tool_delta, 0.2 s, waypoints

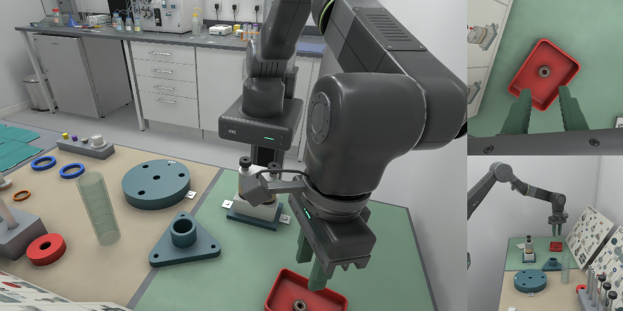R 111 323 223, -1 100 0, -18 0 98, 31. Base. Camera 1279, 1 54 84, 100 -2 0

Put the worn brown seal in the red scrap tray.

R500500485500500500525
